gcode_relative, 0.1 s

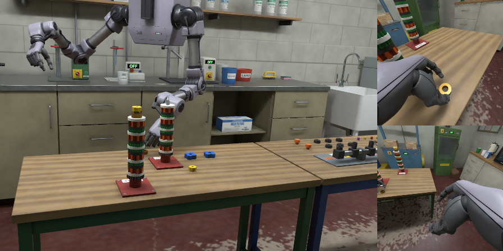R 483 -317 323, -18 42 -89, 95 31 -5, 40, tips 15 9 124, 24 84 126, 5 43 74, -11 40 66, -27 38 59. L 456 259 36, 12 -44 -89, -94 -35 5, 28, tips 15 -17 125, 23 -76 126, 5 -44 74, -11 -40 66, -27 -37 60. Base. Camera 1645 1095 493, -86 -46 -24, -48 88 6

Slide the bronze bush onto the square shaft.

T1 G91 G1 X0.0 Y0.0 Z0.0 A0.0 B0.0 C0.0 S39.5
T2 G91 G1 X-0.3 Y0.0 Z-1.8 A0.0 B0.0 C0.9 S27.6
